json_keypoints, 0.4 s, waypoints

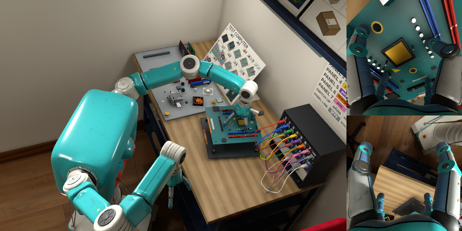R 368 -177 241, 0 -1 -100, -24 97 -1, 126, tips 0 -73 123, 72 0 123, 0 72 123, -72 0 123. L 611 340 120, 0 0 -100, 49 -87 0, 92, tips 0 52 123, 76 0 121, 0 -53 123, -75 0 122. Base. Camera 454 -805 1326, -10 67 -73, 98 21 5
{"right": {"points": [368.2, -176.6, 361.1, 385.5, -248.2, 241.5, 350.9, -106.2, 240.7], "thumb": [0.0, -72.6, 123.2], "index": [72.4, 0.0, 123.3], "middle": [0.0, 72.4, 123.3], "ring": [-72.4, 0.0, 123.3]}, "left": {"points": [611.1, 339.4, 240.1, 638.6, 291.0, 120.1, 583.7, 388.2, 120.2], "thumb": [0.0, 51.9, 123.1], "index": [76.0, 0.0, 121.0], "middle": [0.0, -53.2, 123.2], "ring": [-75.2, 0.0, 122.3]}, "base": [0.0, 0.0, 0.000]}

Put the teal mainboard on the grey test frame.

{"right": {"points": [367.2, -175.9, 361.6, 384.6, -247.6, 242.0, 349.9, -105.6, 241.2], "ring": [-72.3, 0.0, 123.3]}, "left": {"points": [616.3, 333.5, 234.6, 640.4, 290.8, 114.9, 593.6, 375.5, 114.4], "thumb": [0.0, 30.5, 120.3], "index": [75.7, 0.0, 121.1], "middle": [0.0, -21.5, 119.0], "ring": [-75.1, 0.0, 122.4]}}
